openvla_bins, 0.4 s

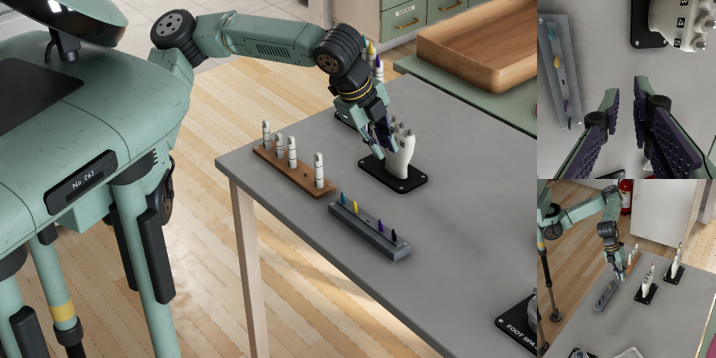R 218 -63 1543, 40 65 65, 73 -65 20, 15. Base. Camera 1034, -7 -81 -59

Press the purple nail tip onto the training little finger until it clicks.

126 194 102 106 99 171 31 128 128 128
